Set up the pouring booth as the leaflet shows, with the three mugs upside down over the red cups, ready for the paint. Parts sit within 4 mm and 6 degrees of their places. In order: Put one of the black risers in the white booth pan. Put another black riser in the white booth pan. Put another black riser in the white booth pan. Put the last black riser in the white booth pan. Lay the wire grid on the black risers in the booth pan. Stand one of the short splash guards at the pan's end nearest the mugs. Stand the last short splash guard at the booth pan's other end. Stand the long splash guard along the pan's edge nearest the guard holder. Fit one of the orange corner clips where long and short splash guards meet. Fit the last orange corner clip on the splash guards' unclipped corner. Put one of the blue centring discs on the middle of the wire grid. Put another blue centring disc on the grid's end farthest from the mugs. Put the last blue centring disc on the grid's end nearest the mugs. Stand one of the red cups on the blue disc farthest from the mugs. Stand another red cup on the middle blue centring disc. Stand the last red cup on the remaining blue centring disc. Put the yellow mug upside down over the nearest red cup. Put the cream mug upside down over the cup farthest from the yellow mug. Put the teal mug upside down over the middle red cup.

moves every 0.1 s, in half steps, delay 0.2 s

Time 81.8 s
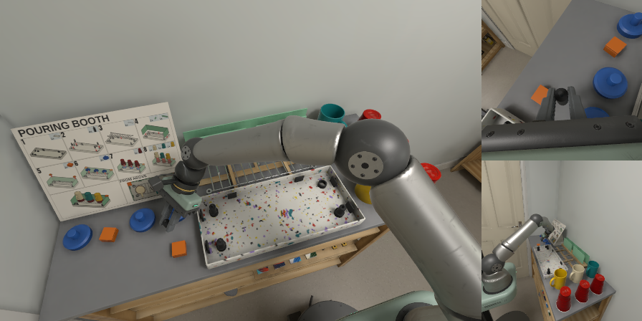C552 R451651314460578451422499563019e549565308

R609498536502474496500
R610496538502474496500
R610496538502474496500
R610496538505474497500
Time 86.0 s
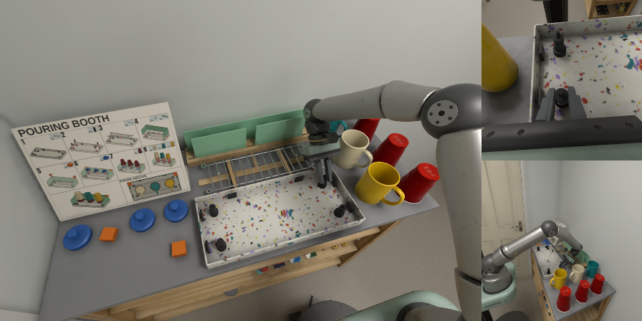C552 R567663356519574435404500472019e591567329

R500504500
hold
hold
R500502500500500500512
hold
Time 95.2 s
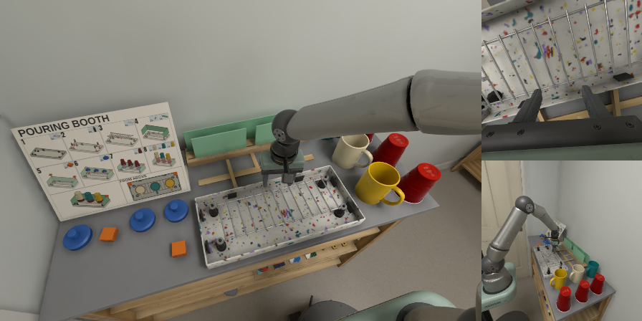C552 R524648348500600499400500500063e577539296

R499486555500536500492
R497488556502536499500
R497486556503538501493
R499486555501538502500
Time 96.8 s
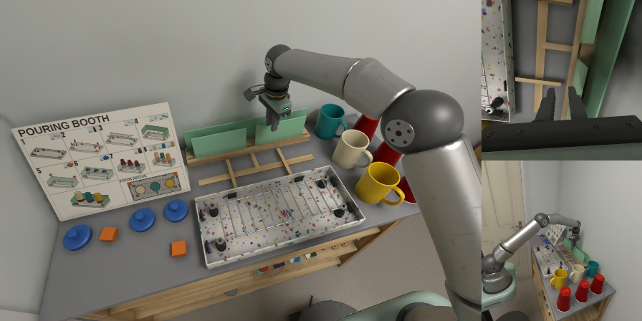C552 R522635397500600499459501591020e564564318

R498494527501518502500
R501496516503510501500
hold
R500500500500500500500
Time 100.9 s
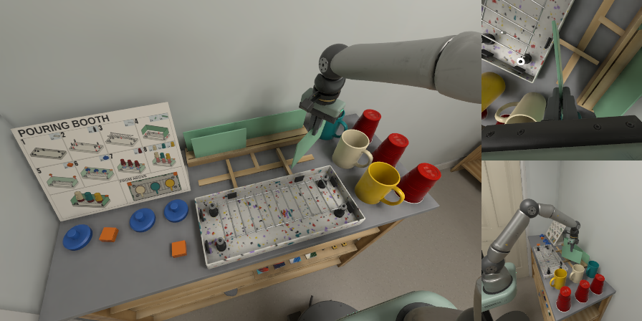C552 R555629378500600500420500559003e587539300

R538492451500464500500
R538492451498464501500
R538492451498464501500
R539496453500464500500
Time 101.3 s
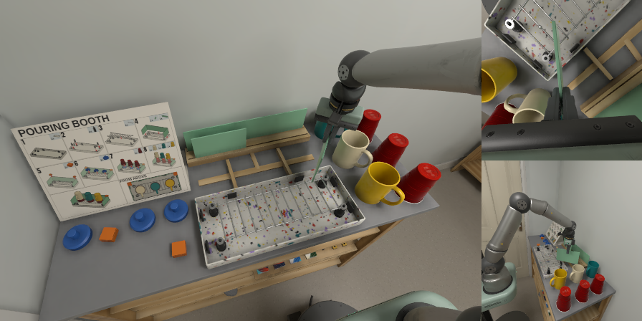C552 R564628367500600500406500535003e593533290

R541498452499464498500
R541500452499464498500
R538506451500464500500
R534512453500464500500
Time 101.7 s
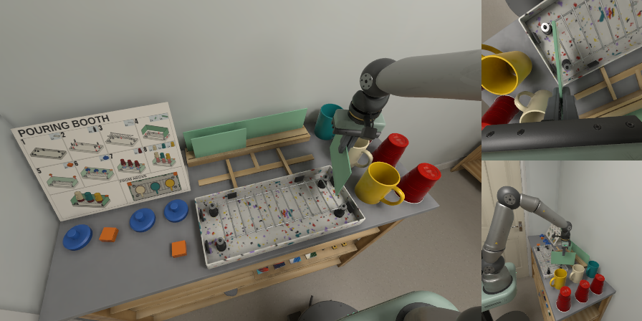C552 R573627357500600500400500507003e597528279

R530522461500466500500
R525532468499468498500
R516532481499474498500
R507526493500482500500
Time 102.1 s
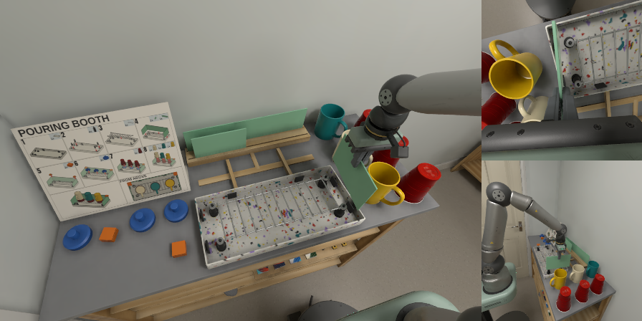C552 R579632348500600500402500481003e599526273

R503516498
R502504499500498500500
R500500500
hold
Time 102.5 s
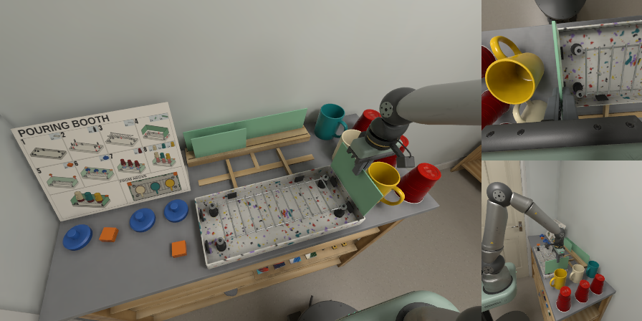C552 R580636347500600500404500473003e599526274

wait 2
R500502500
R499506503
R499512503
R498516501
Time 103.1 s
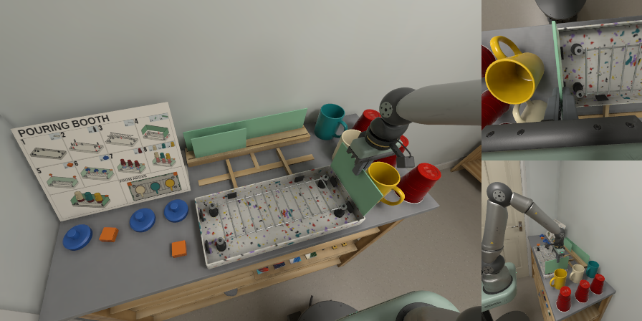C552 R580636347500600500404500473003e599527275

R500516500
R502516499
R502520499
R502526496
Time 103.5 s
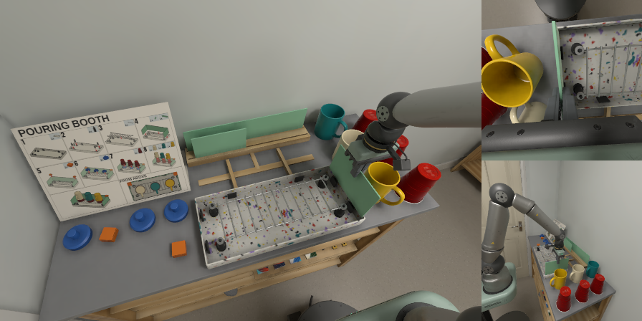C552 R580640347500600500404500473003e599527277

R501526497
R500522500
R500518500
R500512500
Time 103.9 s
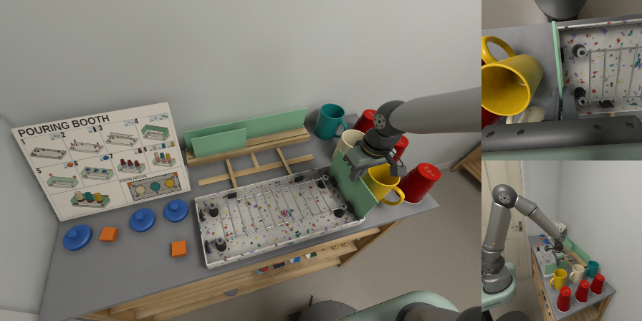C552 R581645347500600500404500473003e599528280

hold
hold
R500502500500500500510
hold
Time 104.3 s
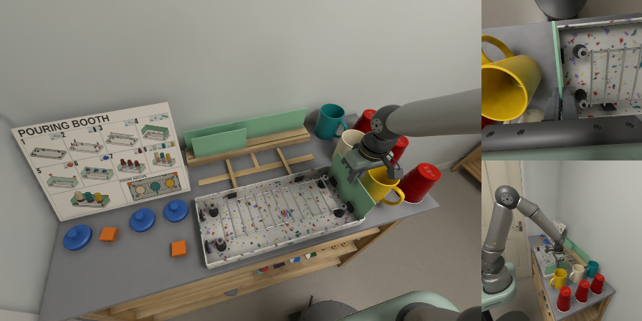C552 R581647347501600500404500473003e599529281

hold
hold
hold
hold
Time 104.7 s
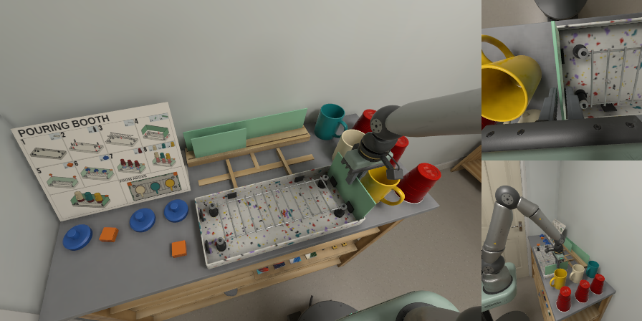C552 R581647347501600500404500473013e599529281

R500472500
R494448501
R468448513500498500500
R441460529501494502500
R428478535504482502500
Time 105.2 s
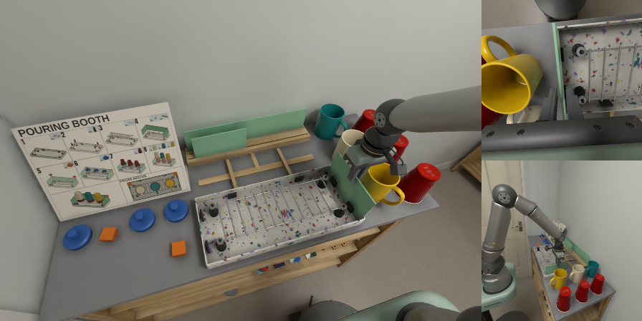C552 R579640347500600500404501473013e598527277

R428490535509470504500
R426498536512466504500e494510529
R426498536511464507500
R428498535511464507500
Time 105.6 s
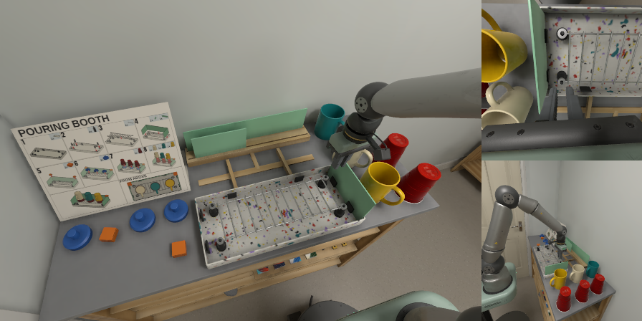C552 R564636355498600504410500457013e596529283

R425498534510464508503
R423498535510464508500
R428498535510466508500
R427498533508464509500
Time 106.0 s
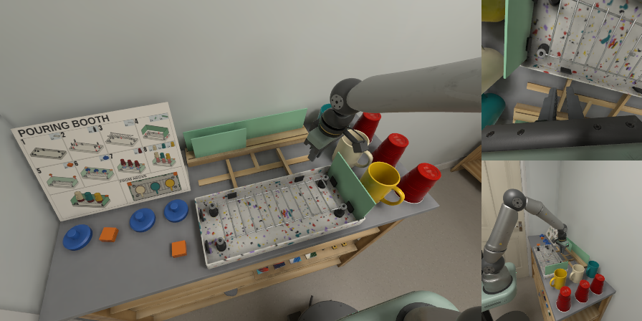C552 R547635363491599510425500434016e593533290

R425498534508464509500
R424498533507464512500
R423496531507464512503
R427496533507466512500
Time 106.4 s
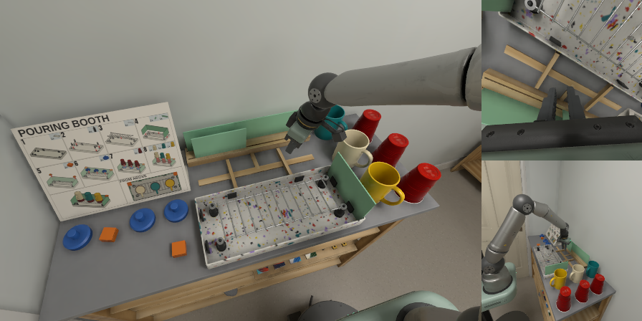C552 R531635370481597513445500416016e591538300

R424498533505466511500
R426498532503464512500
R427498531503464512500
R427496531503466512500
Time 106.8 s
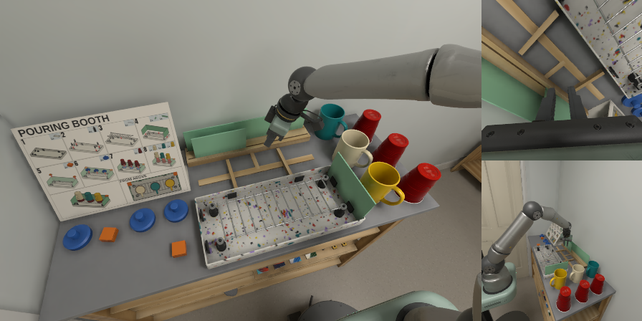C552 R514634377470595509470500405019e588547311

R425496530503466512500
R425498530501464513500
R425498530501464513500
R428498528500466512500
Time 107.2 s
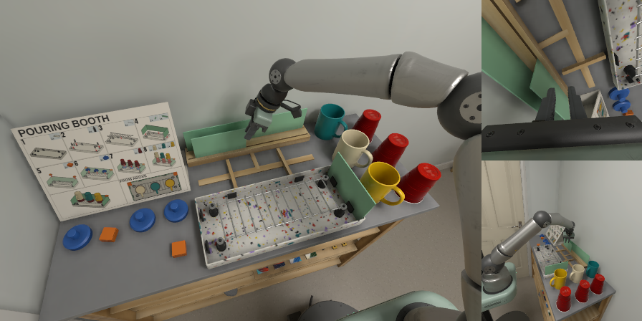C552 R497633384460592501497500400019e582561323

R435498524498470513500
R449498520499476510500
R464498515500484507500
R481498507499492503500
